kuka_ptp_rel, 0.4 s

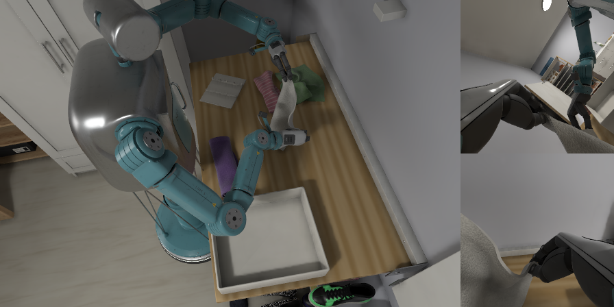R joints 40 33 -64 107 -5 -59 117, 533 -70 961, 40 58 -71, 88 -47 11, 0, tips 16 42 123, 21 55 126, 4 52 123. L joints 82 44 -95 82 3 45 62, 519 63 1119, 20 -75 -63, 9 66 -75, 0, tips 13 -38 125, 22 -48 125, 4 -48 125. Torso joints 389. Base. Camera 252 -715 1915, 2 55 -84, 98 -19 -11

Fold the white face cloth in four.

R: PTP_REL {A1 7.89, A2 5.41, A3 -1.84, A4 5.06, A5 9.95, A6 -5.99, A7 -13.95}
R: SET_middle({middle_x 0.5, middle_y -1.0, middle_z -0.1})
L: PTP_REL {A1 -3.24, A2 1.19, A3 2.17, A4 1.40, A5 -0.73, A6 -2.99, A7 -6.69}
L: GRIP(0.3)
